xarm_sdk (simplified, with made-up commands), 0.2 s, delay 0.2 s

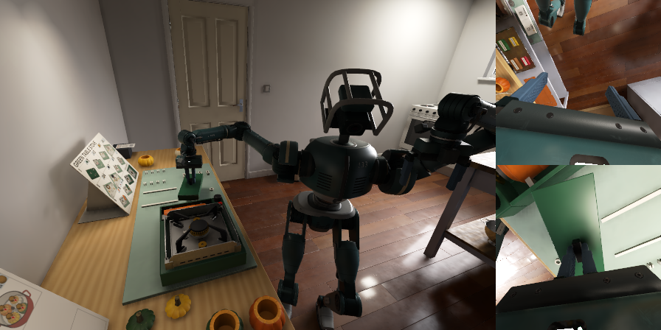R 79 -643 112, 0 0 -100, 26 -97 0, 13. L 309 171 327, 0 0 -100, 0 100 0, 110. Base. Camera 932 -230 618, -90 -15 -42, -18 98 2
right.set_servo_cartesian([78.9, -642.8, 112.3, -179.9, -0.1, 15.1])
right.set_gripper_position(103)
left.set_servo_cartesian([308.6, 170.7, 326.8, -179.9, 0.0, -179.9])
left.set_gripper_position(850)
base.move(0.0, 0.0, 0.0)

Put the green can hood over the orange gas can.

right.set_servo_cartesian([101.3, -635.4, 150.9, -179.9, -0.1, -1.9])
right.set_gripper_position(0)
left.set_servo_cartesian([308.6, 170.8, 326.8, -179.9, 0.0, -179.9])
base.move(-0.1, -0.2, 0.0)
